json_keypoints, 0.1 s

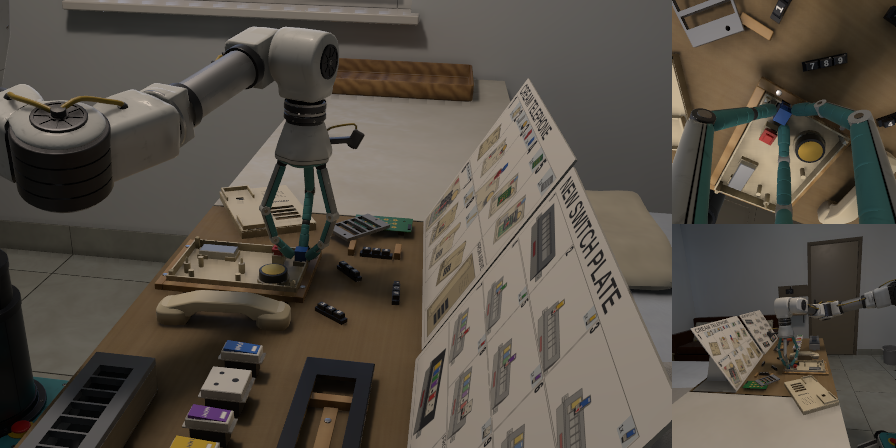R 611 -46 811, -2 0 -100, 0 -100 0, 21, tips 0 -17 199, 15 9 199, -14 8 200. Camera 809 -1050 1295, -13 91 -40, 99 15 2
{"arm": {"points": [613.8, -46.5, 930.9, 610.9, -25.8, 811.0, 610.8, -66.6, 810.9], "thumb": [0.0, -16.8, 199.2], "index": [14.6, 8.6, 198.9], "middle": [-14.4, 8.3, 199.6]}}

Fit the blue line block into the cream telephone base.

{"arm": {"points": [613.8, -46.4, 930.9, 610.9, -23.6, 810.9, 610.8, -68.8, 810.9], "thumb": [0.0, -19.4, 199.3], "index": [16.6, 9.7, 198.9], "middle": [-15.6, 8.8, 199.5]}}
